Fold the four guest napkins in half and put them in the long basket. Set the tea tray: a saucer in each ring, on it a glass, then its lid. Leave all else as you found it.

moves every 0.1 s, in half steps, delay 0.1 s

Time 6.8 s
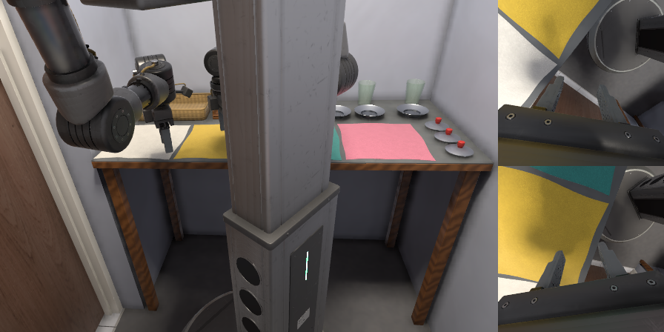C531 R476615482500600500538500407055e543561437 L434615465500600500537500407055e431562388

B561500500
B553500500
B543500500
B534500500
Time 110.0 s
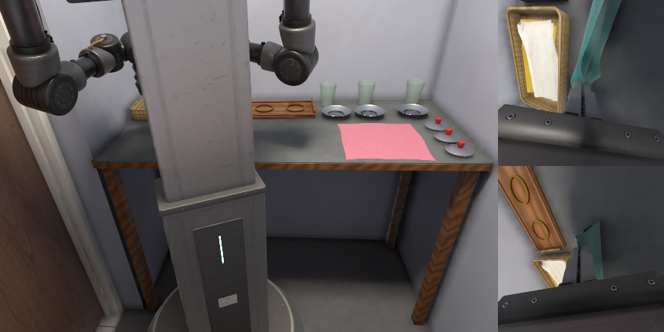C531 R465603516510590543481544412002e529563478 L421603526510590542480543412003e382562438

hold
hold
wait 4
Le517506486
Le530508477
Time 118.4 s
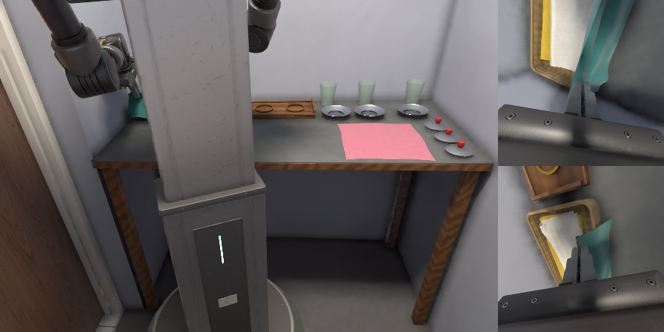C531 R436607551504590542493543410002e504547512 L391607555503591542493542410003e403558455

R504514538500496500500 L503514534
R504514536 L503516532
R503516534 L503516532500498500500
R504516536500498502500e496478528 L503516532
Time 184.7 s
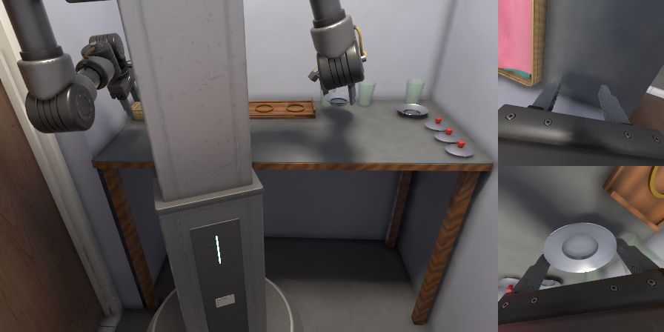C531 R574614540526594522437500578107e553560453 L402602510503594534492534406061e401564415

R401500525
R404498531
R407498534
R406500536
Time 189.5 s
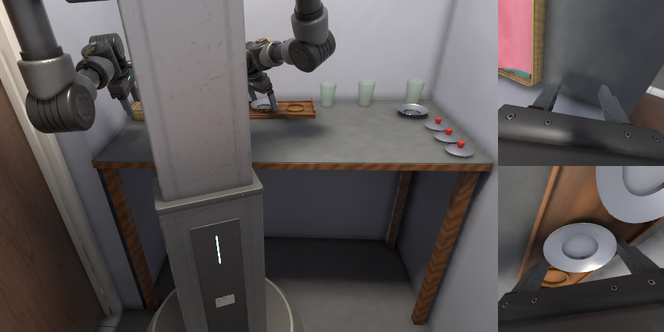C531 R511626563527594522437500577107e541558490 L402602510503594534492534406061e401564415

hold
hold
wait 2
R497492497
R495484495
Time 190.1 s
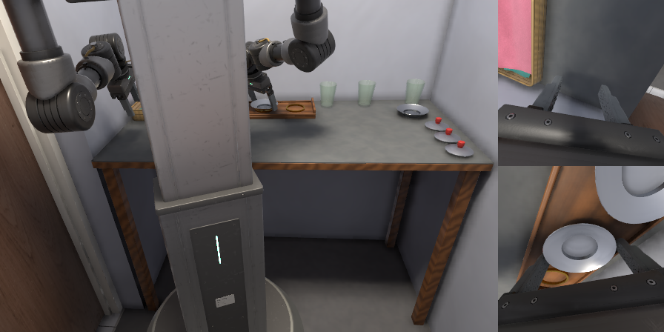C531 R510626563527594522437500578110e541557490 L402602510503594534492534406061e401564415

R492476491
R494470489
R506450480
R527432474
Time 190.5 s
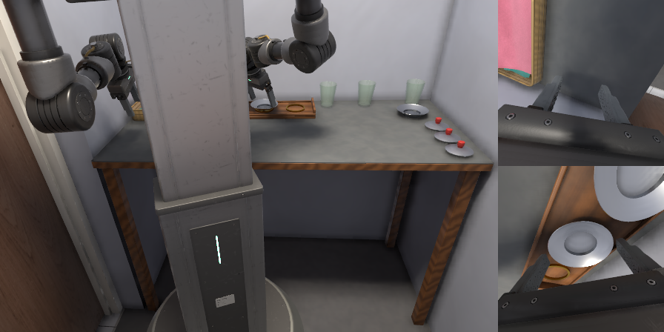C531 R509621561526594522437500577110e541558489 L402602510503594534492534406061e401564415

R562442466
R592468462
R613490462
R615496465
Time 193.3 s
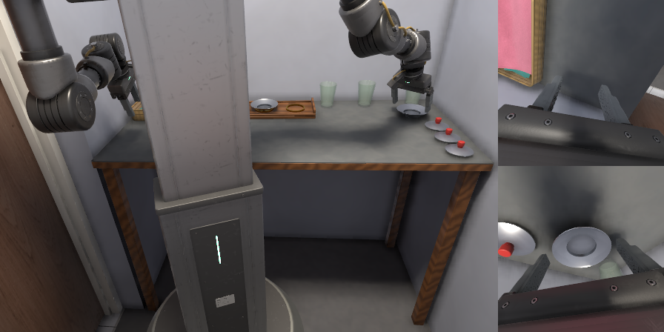C531 R641624536526594522436499577110e577547472 L402602510503594534492534406061e401564415

hold
hold
hold
hold
R500504502
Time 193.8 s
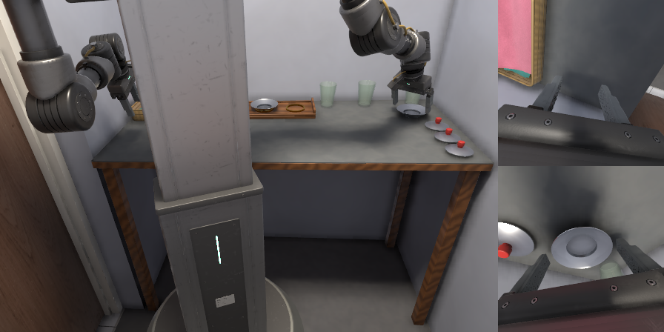C531 R642624537526594522436500577110e578546473 L402602510503594534492534406061e401564415

R502508502
R505510503500502498500
R505512503
R505510505
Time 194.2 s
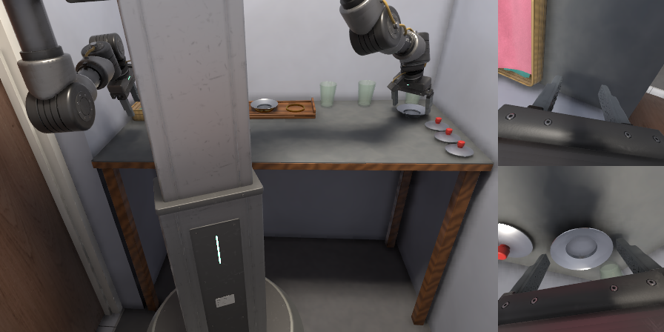C531 R642625537526594522436500577110e578546474 L402602510503594534491534406061e401564415

R505510505
R505508505
R505510505
R507508505
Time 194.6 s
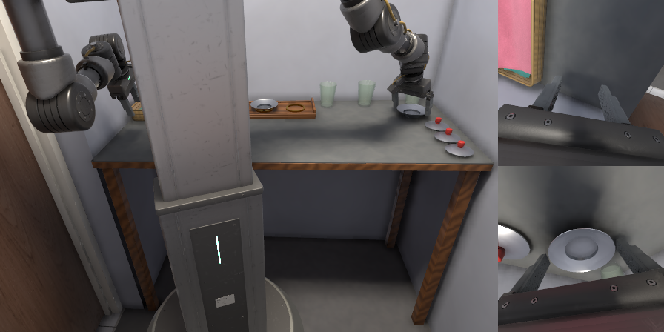C531 R643627538527594522437500577110e579544477 L402602510503594534491534406061e401564415

R509506506
R510502508
R508500507
hold
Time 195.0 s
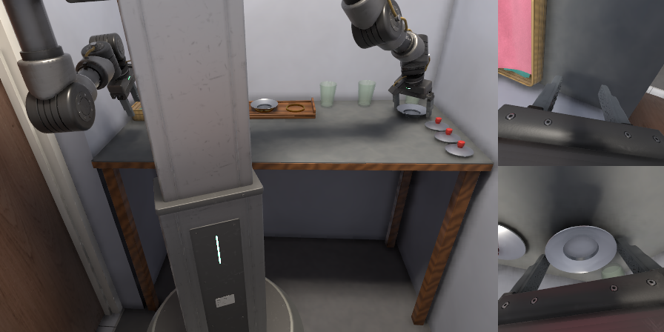C531 R645629539527594522437500577110e580542480 L402602510503594534492534406061e401564415

hold
R500500500
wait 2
R500500500500500500490
hold
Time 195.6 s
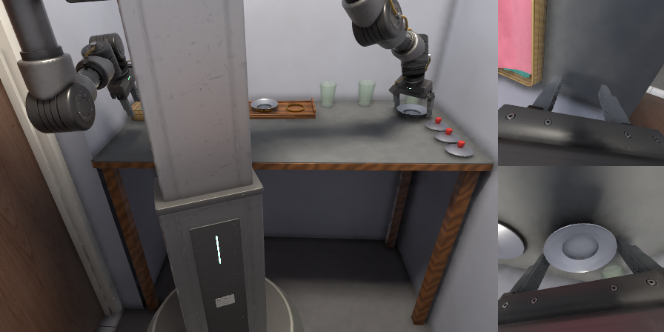C531 R645629539527594522437500577110e581542481 L402602510503594534492534406061e401564415

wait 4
R500498500500500500490
hold
hold
hold
R498486498
R493470495
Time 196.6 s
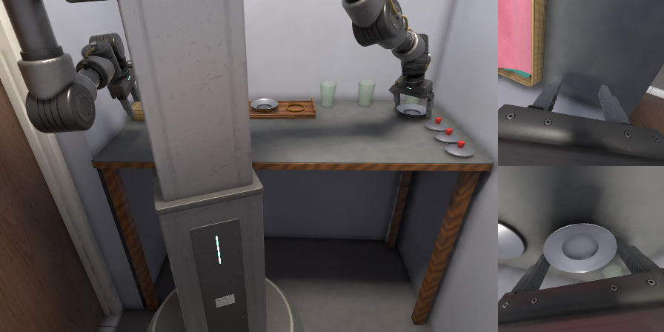C531 R645629539527594522437500577107e581542481 L402602510503594534492534406061e401564415

R484450491
R470440486
R448442488
R423458492
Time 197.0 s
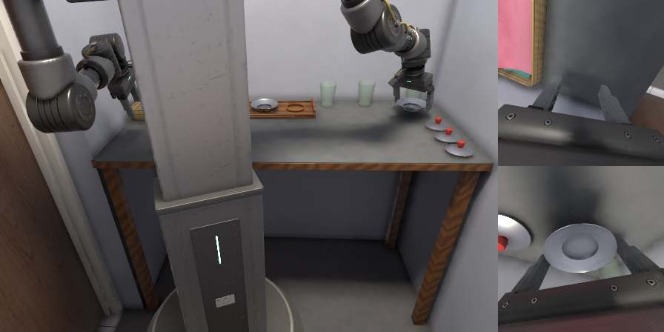C531 R642621538527594522437500577107e578546474 L402602510503594534491534406061e401564415

R406476500
R398490501
R398496503
R396500504
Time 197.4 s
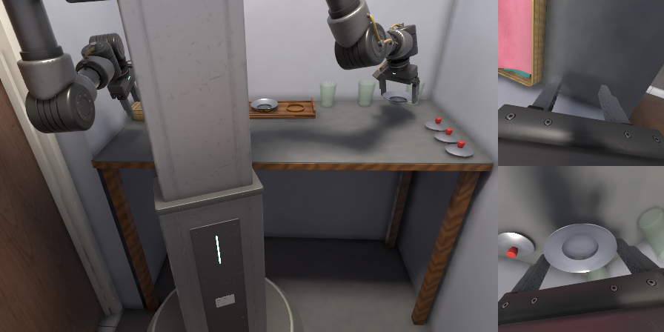C531 R627615537527594522437501577107e566554466 L402602510503594534492534406061e401564415

R399500505
R398500503
R398500503
R398500503
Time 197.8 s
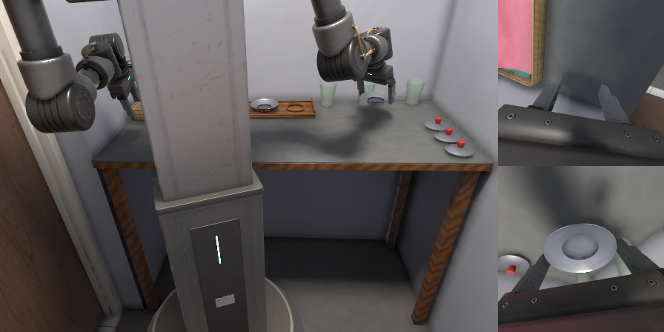C531 R607615538527594522437501577107e554559461 L402602510503594534492534406061e401564415

R399500505
R401498505
R403498506
R400500511
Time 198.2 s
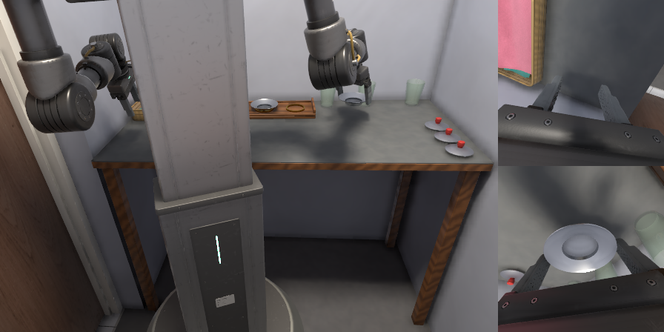C531 R588614539527594522437501578107e548561454 L402602510503594534491534406061e401564415

R401500517
R403500523
R409498532
R411500541
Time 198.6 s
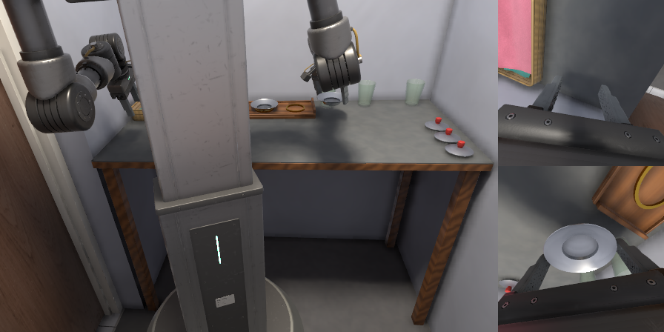C531 R569614541527594521437501578107e551560452 L402602510503594534492534406061e401564415

R413498551
R420500556
R429498558
R436500555
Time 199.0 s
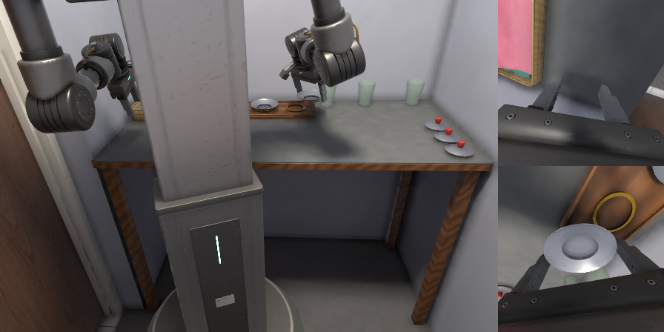C531 R552614550527594521437501577107e554560463 L402602510503594534492534406061e401564415

R450498543
R462498531
R479498517
hold
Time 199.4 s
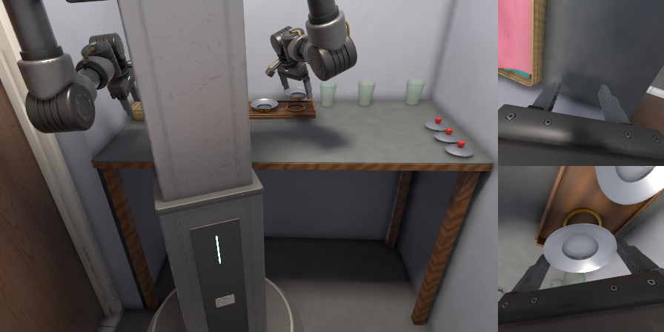C531 R542614559527594521437501577107e551559474 L402602510503594534492534406061e401564415

hold
hold
R500510498
R500520498
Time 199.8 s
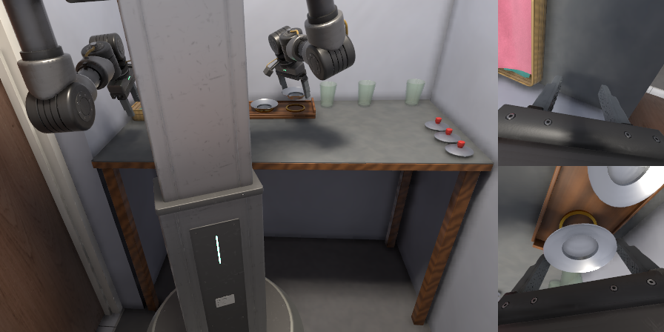C531 R541614560527594522437500577107e551559474 L402602510503594534491534406061e401564415

R500532498
R502536500500500502500
R500534500e505498503
R500528498e507498503
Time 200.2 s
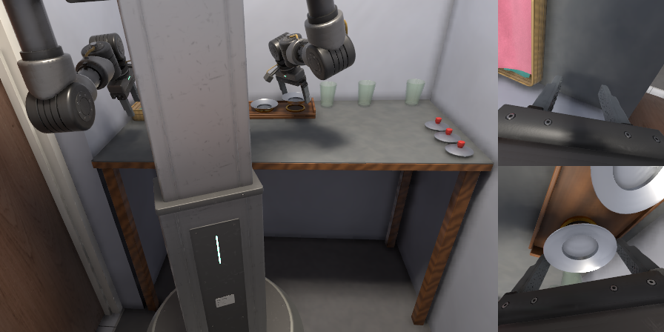C531 R541620560526594522437500577107e551559475 L402602510503594534492534406061e401564415

R500516498e507498503
Re498500498
R500500500
hold
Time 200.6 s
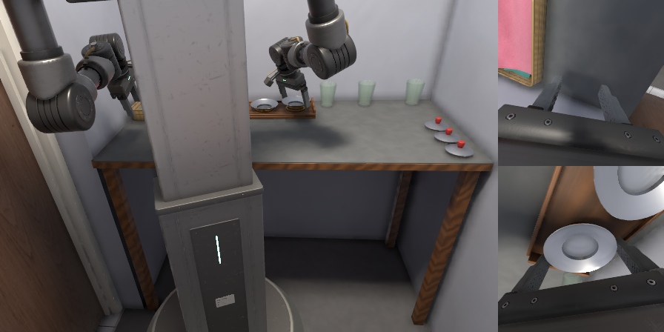C531 R541623560526594522437500577107e552559475 L402602510503594534492534406061e401564415

hold
R500500500
R500502500
R500506500
R500506500
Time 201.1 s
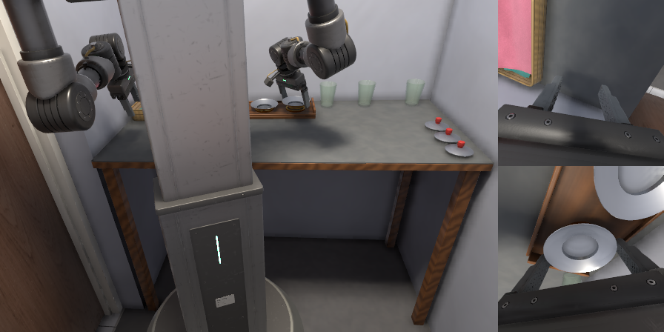C531 R541624560526594522437500577107e551559475 L402602510503594534492534406061e401564415

R500506500
R498506500
R500506500
R500506500
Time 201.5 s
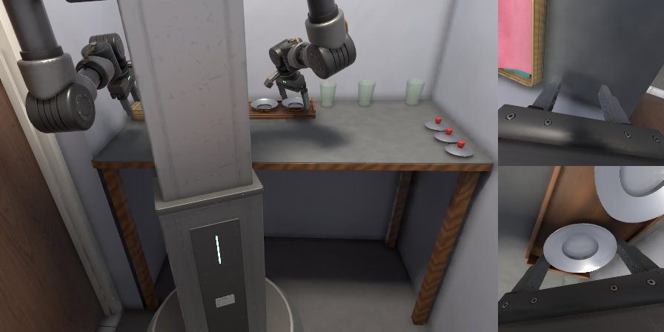C531 R541625560526594522437500577107e551559476 L402602510503594534492534406061e401564415

R500506500
R498506500
R500506500
R500500500
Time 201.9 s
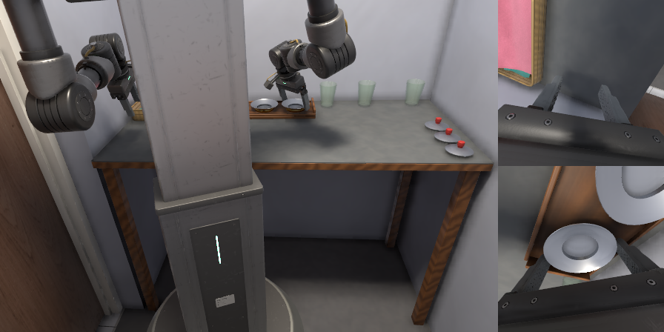C531 R541626560526594522437500577107e551559476 L402602510503594534492534406061e401564415

R500498500
hold
hold
hold
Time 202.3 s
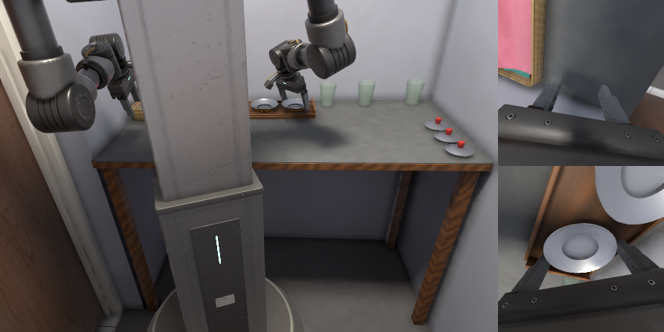C531 R541626560526594522437500577107e551559476 L402602510503594534491534406061e401564415

hold
R500500500500500500510
hold
hold
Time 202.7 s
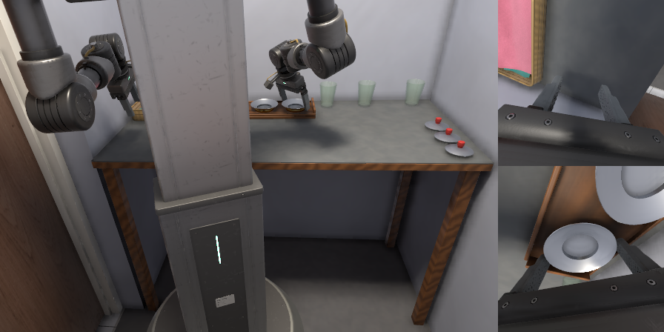C531 R541626560526594522437500577110e551559476 L402602510503594534492534406061e401564415

hold
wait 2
R498494498
R495486497
R492480493
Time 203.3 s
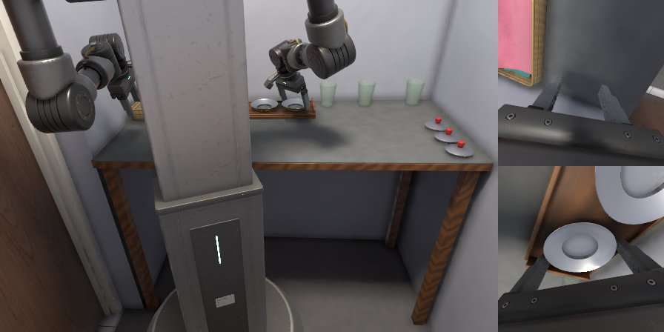C531 R540625560526594522437500577110e551559476 L402602510503594534492534406061e401564415

R492474491
R492460490502498498500
R494444489502496498496
R512436489502490498500
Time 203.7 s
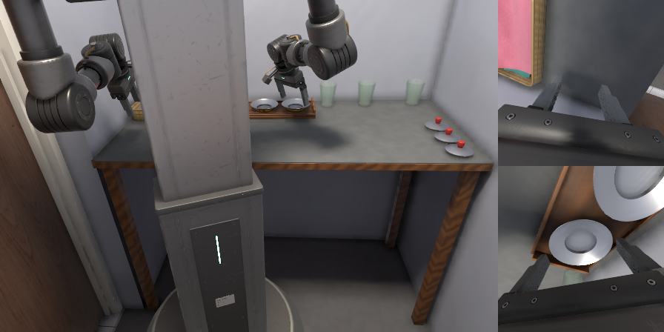C531 R539617558527594523436500577110e552559473 L402602510503594534492534406061e401564415

R535438493503484495492
R556448494505476493500
R566458500507474492495
R572466503507472494500
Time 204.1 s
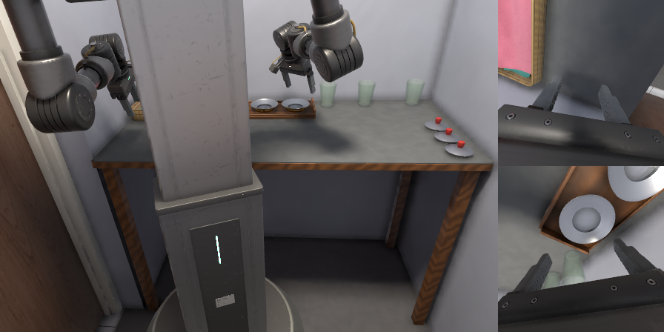C531 R546608557526592528427500569097e554559468 L402602510503594534492534406061e401564415

R573472509507472494496
R575478517507472494500
R573486525507474494496
R564496533507478494500e504498518
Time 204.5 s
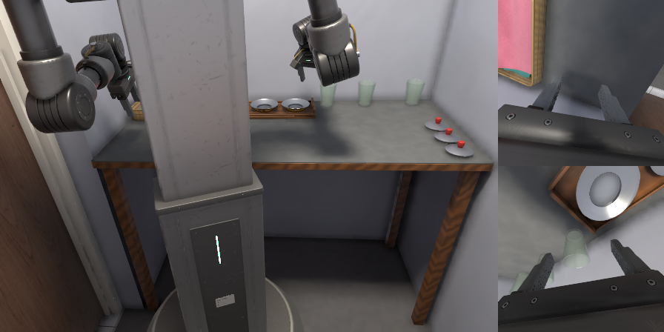C531 R560603559523590537416500554089e552560462 L402602510503594534492534406061e401564415

R555504537505482497500e518492525
R542506534503488497500e522490526
R530506526502492500500
R515504513
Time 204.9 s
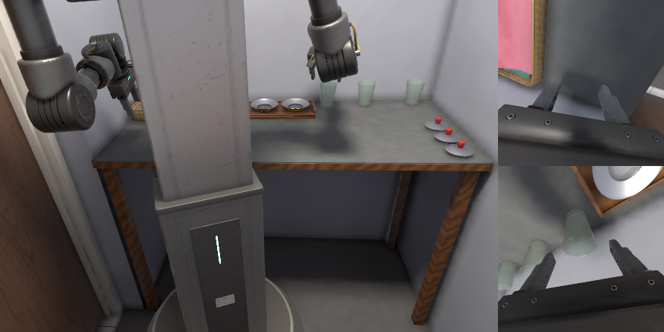C531 R570604565521588542410500544089e553559466 L402602510503594534491534406061e401564415

R505498505502498500500
R500498500
hold
hold
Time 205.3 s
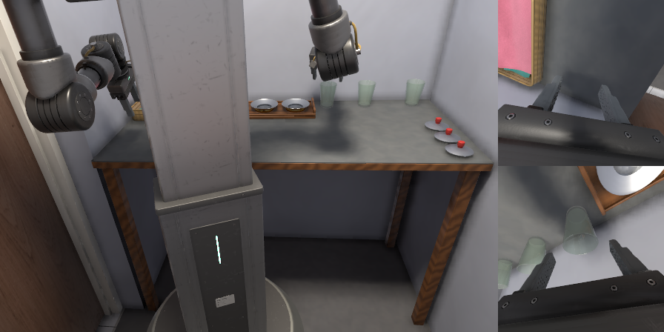C531 R571604567520588543410500543089e554559468 L402602510503594534492534406061e401564415

R501508506500500500497
R504518509500500500494
R507526513
R507530515
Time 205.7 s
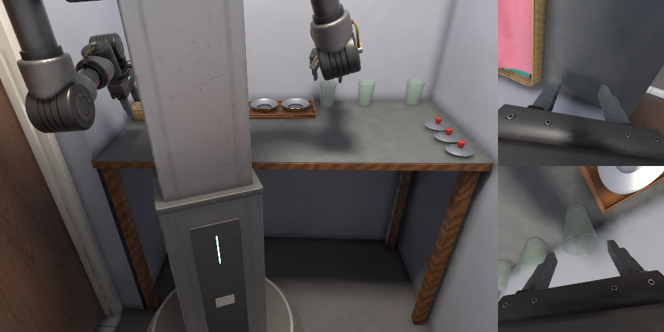C531 R572606568520588543410500543083e555559468 L402602510503594534492534406061e401564415

R510532518
R508532519500502500497
R507532515
R507526513
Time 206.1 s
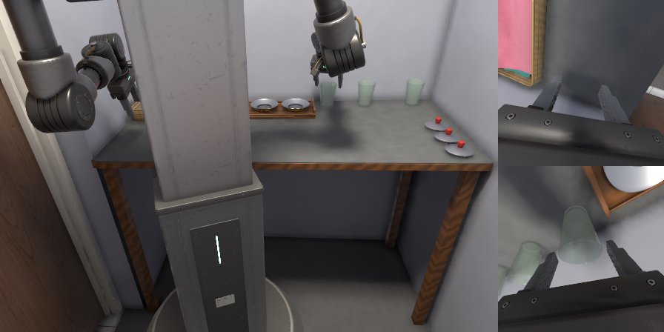C531 R573612571521588543410500544080e558557471 L402602510503594534492534406061e401564415

R504522509
R504514507
R501508504
hold
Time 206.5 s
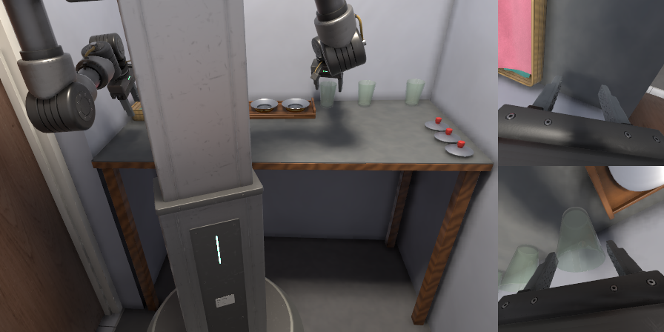C531 R574616573521588543410500544080e559556473 L402602510503594534492534406061e401564415

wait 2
R500500500498500500496
hold
R500500500
R500500498500500500496
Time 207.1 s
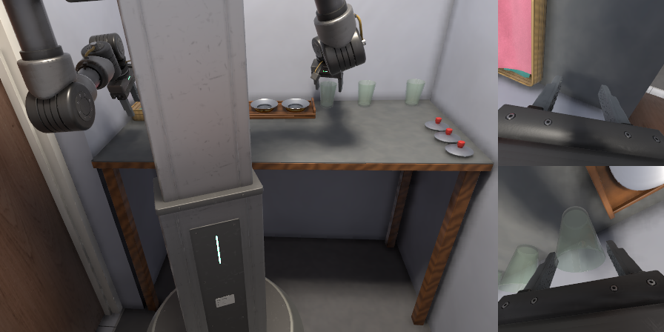C531 R574616573520588542410500544076e558556474 L402602510503594534492534406061e401564415

hold
R500500500500500500496
R500500500
R500500500500500500496
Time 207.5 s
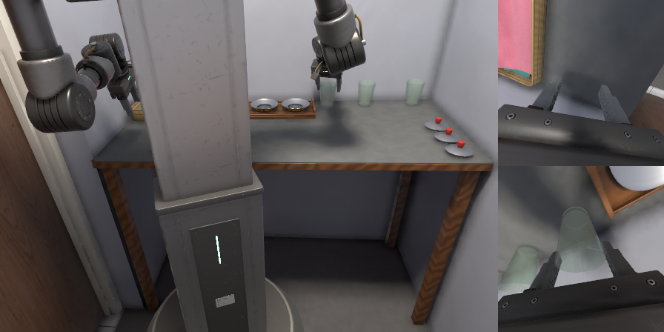C531 R574616573520588542410500544068e558556474 L402602510503594534492534406061e401564415

hold
R500500500500500500496
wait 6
R500492498
R500484498
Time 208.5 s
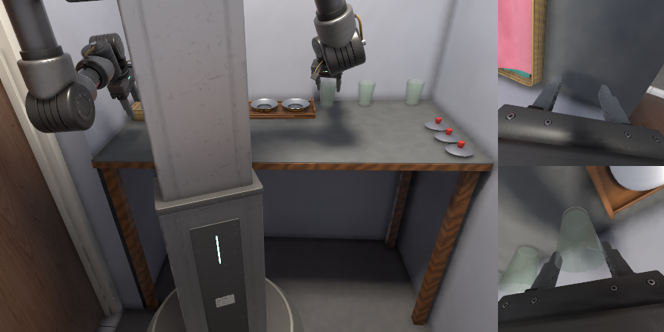C531 R574616573520588542410500544065e558556474 L402602510503594534492534406061e401564415

R499470496
R497460495
R490444492
R476438491
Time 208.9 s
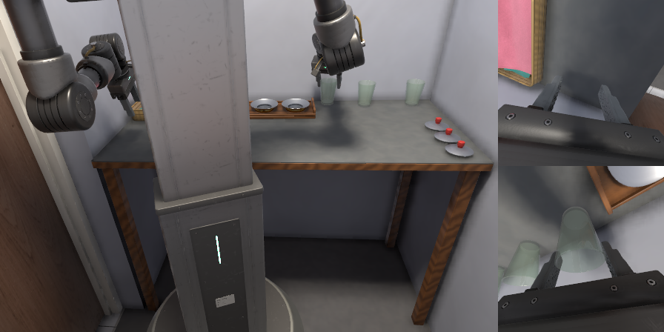C531 R574610572520588542410500544065e557557473 L402602510503594534491534406061e401564415

R447446493
R421464492
R407482493
R403492494
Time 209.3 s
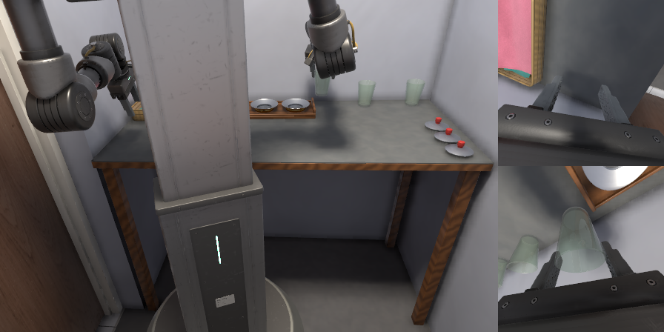C531 R566602571520588542410500544065e552559472 L402602510503594534492534406061e401564415

R401498496502498500500
R401500496
R401500496
R401500496
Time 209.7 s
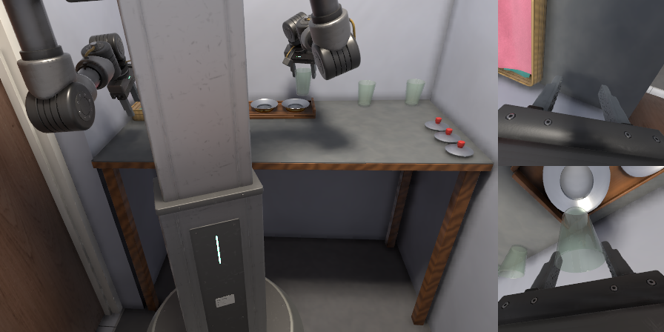C531 R547601570521588543410500543065e555558472 L402602510503594534491534406061e401564415

R403498496
R401500496
R401498496
R401498496
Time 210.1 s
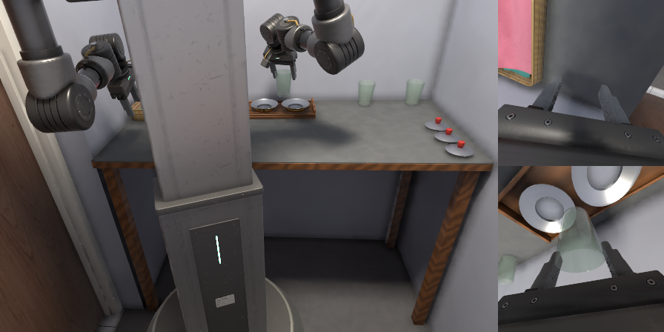C531 R528601569521588543410500543065e557556479 L402602510503594534492534406061e401564415

R401498495
R401498496
R401500496
R403500496500500500505
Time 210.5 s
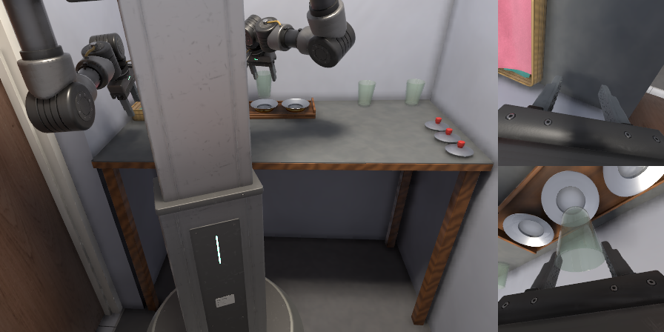C531 R509601568521588543410500543065e553554490 L402602510503594534491534406061e401564415

R407502495
R414502498
R426506499
R439508501
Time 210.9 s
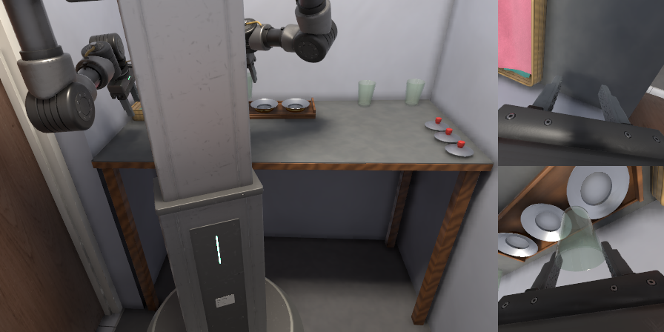C531 R490602568521588543410500543065e541553501 L402602510503594534492534406061e401564415

R453508502
R467506501
R484504499
R494502499
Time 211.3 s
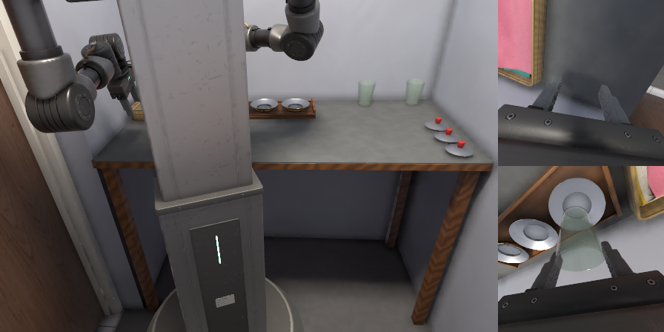C531 R482603568521588543410500543065e536552503 L402602510503594534492534406061e401564415

hold
hold
R500508500
R500520500498500502500
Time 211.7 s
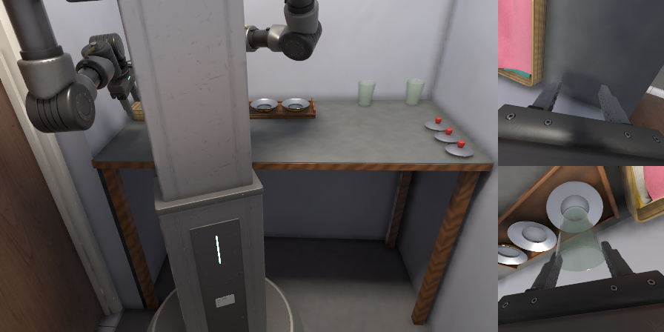C531 R481604568521588543410500543065e535552503 L402602510503594534491534406061e401564415

R498528498
R498526498
R500516498
hold
